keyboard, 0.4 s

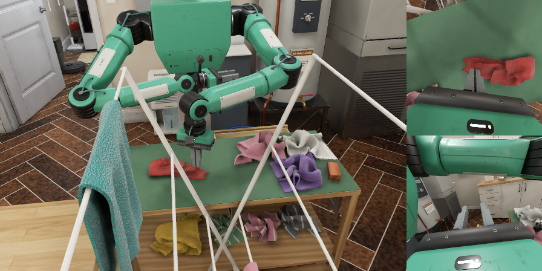R 105 482 1237, 95 0 31, 31 1 -95, 30. L -45 638 865, -1 100 1, -95 -1 32, 2. Base. Camera 1531, -2 53 85, 100 4 0

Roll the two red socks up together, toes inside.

L> d2 f29 s3 x2
